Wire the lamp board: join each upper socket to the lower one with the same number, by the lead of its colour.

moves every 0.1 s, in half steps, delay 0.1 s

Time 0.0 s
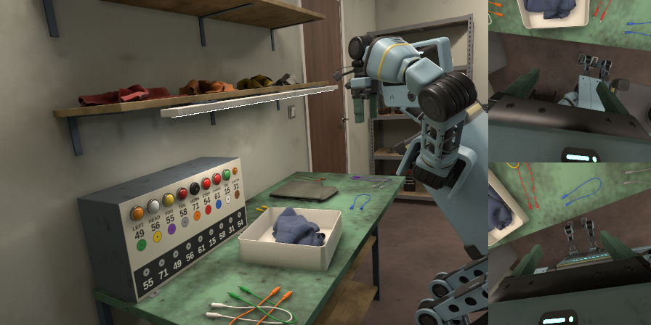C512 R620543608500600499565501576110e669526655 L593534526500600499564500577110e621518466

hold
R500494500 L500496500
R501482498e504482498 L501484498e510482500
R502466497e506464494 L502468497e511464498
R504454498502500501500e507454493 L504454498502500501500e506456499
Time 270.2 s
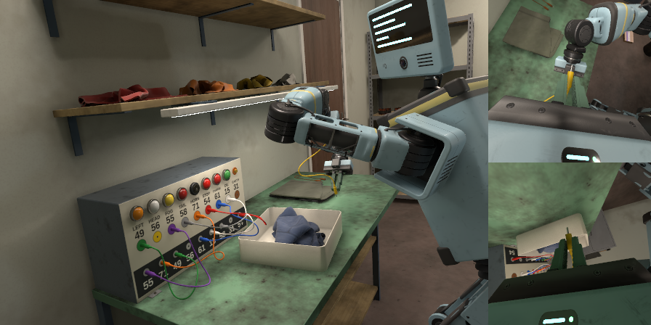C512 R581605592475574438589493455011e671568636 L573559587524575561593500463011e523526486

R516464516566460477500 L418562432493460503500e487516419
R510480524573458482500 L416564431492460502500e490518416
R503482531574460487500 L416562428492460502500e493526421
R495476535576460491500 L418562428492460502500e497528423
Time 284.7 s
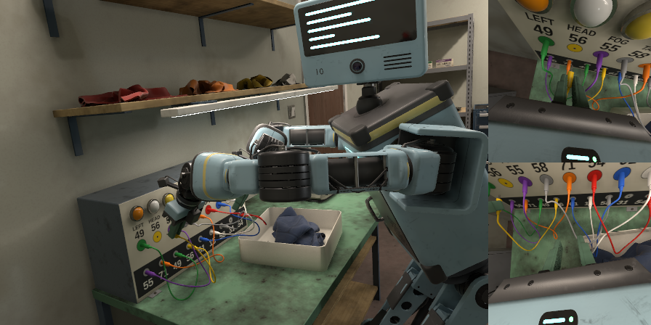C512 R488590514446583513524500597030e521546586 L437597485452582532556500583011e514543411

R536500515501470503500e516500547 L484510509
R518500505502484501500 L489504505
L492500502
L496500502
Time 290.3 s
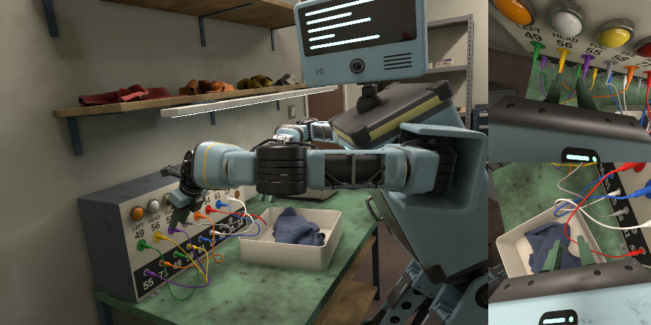C512 R509600547468582453417500556030e570552638 L443590490454583530555500583027e514539411

R537518563502444501500 L540498522502500501500e504486493
R537518566502444501500 L542500524e504482498
R541518571500442500500 L545500526
R546518582500436500500 L550496529
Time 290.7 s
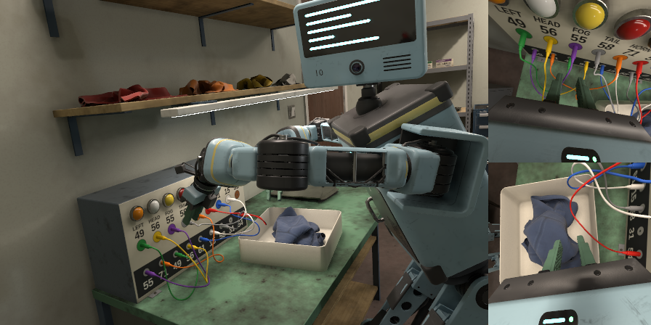C512 R517603561489582444402500519030e583553642 L452590494453583531555500583027e515536411

R550524594501432498500 L555502533500500500503
R544524607500432500500 L559498535
R536526618500436500500 L563500535
R512524622502454501500 L565500537502500501500e499488516
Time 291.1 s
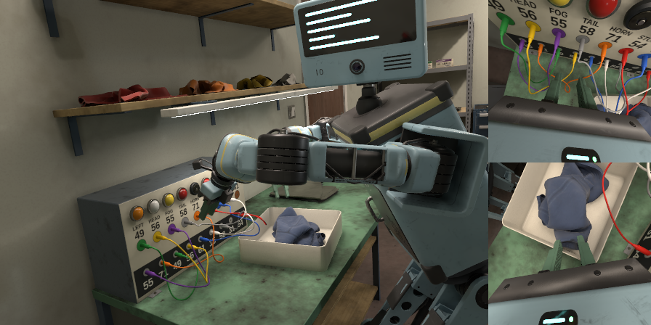C512 R527608582516582444404500472030e588554643 L465590501453583531555500584030e515534412

R487522619503472499500 L562500537e498482521
R464516599503486499500 L559500535
R452512574e457498492 L554500531
R449506550 L544500525
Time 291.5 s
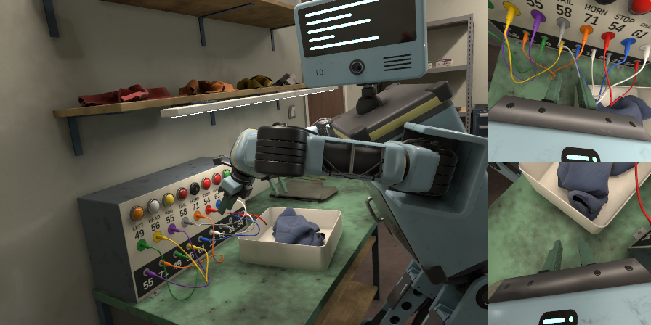C512 R524612604526581448411499455030e584555642 L478590509453582531555500584030e515531417

R453502534 L535500519
R468502519 L524500514
R481500511 L513500509
R489500505 L507500504
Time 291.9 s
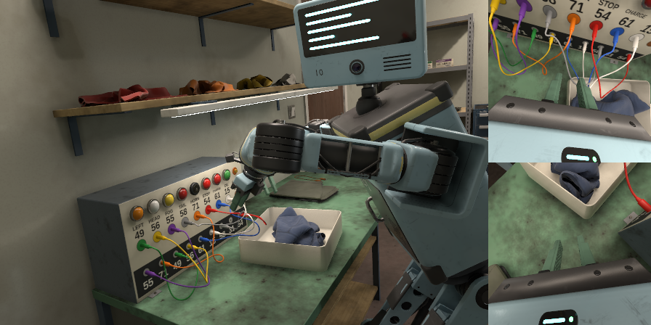C512 R516612611526582449411500455030e577555640 L484590513453582531555500584030e514530420

hold
L500500500502500501500
hold
hold
